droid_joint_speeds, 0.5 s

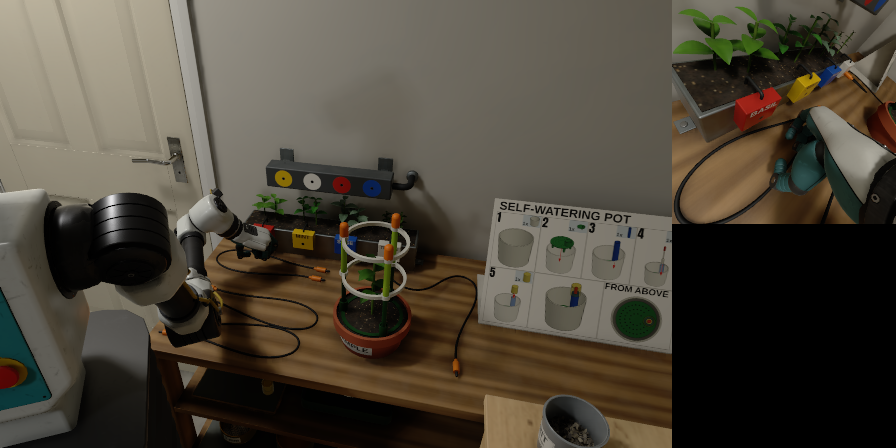R joints 23 7 76 -30 -88 92, 516 -393 39, 21 0 -98, -4 -100 -1, 19, tips 17 23 106, 17 71 108, 7 43 74, -10 40 66, -21 39 60. Torso joints 377. Base. Camera -556 -295 823, 80 -24 -54, -29 -96 0

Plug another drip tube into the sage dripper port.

[-0.01, 0.01, 0.02, 0.02, 0.00, 0.00, 0.81, 0.000, 0.000, 0.000, 0.000, 0.000, 0.000, 0.000, 0.000, 0.000, 0.000, 0.000, 0.000, 0.000, 0.000, 0.000, 0.000, 0.093, 0.172, 0.069]
